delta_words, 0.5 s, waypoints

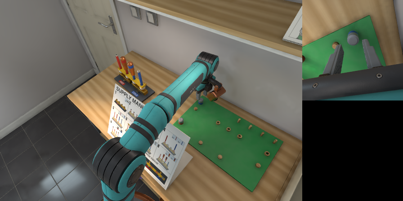R 177 756 608, 0 100 0, 84 0 55, 38. Base. Camera 833, -10 78 62, 99 13 0

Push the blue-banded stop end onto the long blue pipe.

R right 1 down 43 away 1
